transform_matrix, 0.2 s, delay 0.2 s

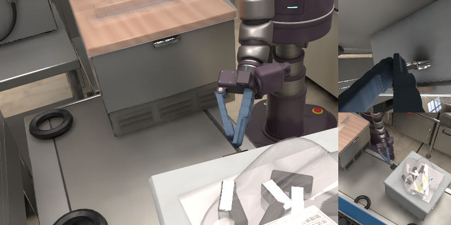R 733 0 747, 87 3 -49, -2 100 3, 0. Camera 1431 226 1392, -70 -39 -59, -40 91 -13
matrix: -0.495 -0.024 0.869 0.733 0.010 0.999 0.034 0.000 -0.869 0.025 -0.494 0.747; gripper: 0.000

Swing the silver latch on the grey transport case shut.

matrix: -0.495 -0.017 0.869 0.764 0.013 1.000 0.027 0.007 -0.869 0.025 -0.495 0.718
